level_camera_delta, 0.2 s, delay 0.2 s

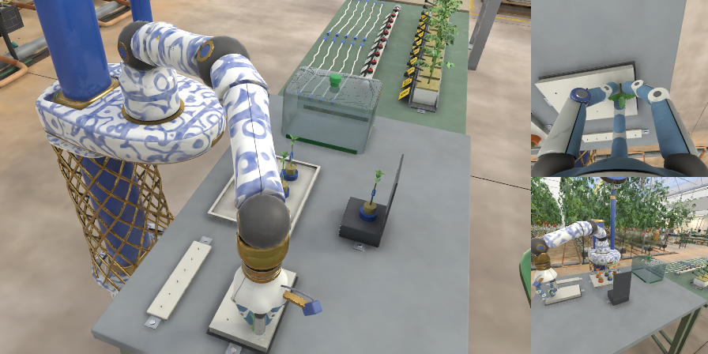R 6 671 401, -1 100 0, -87 -1 -49, 9, tips 0 -11 147, 12 6 147, -12 7 147. Base. Camera 719, 2 65 76, 100 -3 0

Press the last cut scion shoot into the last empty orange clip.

R500506500500500500491t500504498i494497497m506497497 B500500500
